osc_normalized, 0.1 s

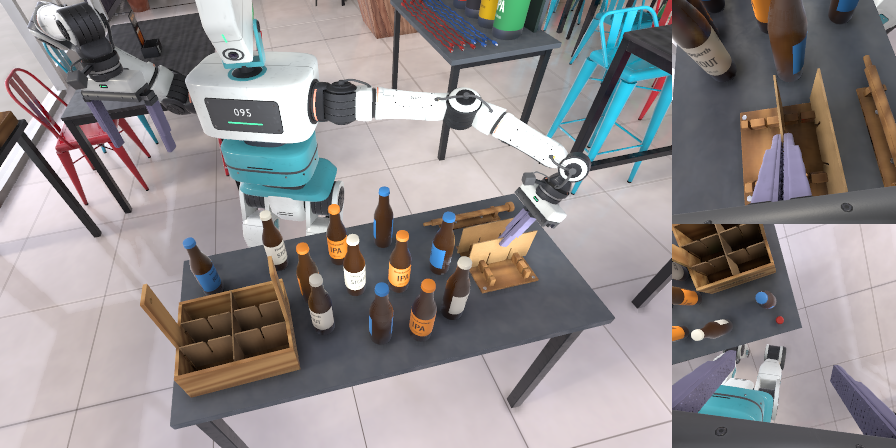R 334 -166 453, 0 0 -100, 0 -100 0, 128. L 190 711 105, 18 -41 -89, -91 -42 0, 2. Base. Camera 951 466 936, -66 -20 -73, -22 97 -7

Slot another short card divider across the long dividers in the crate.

[0.000, 0.000, 0.000, 0.000, 0.000, 0.000, -1.00, 0.009, -0.009, 0.094, 0.000, 0.000, 0.000, 1.00, 0.000, 0.000, 0.000]
